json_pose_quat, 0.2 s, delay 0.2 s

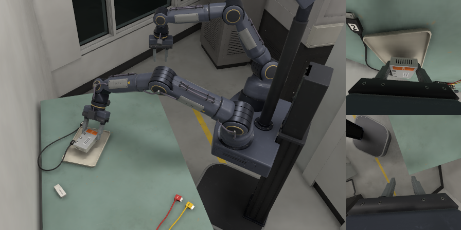R 542 -12 225, 0 0 -100, 86 50 0, 44. L 630 447 53, -5 59 -81, -100 -7 1, 65. Camera -87 1147 1109, 30 -65 -69, -88 -47 5
{"right": {"position": [0.542, -0.012, 0.225], "rotation": [0.001, 0.499, 0.867, -0.002], "gripper": 0.044}, "left": {"position": [0.630, 0.447, 0.053], "rotation": [0.210, -0.695, 0.648, 0.229], "gripper": 0.065}}

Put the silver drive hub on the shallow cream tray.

{"left": {"position": [0.631, 0.447, 0.048], "rotation": [0.211, -0.695, 0.648, 0.230], "gripper": 0.055}}
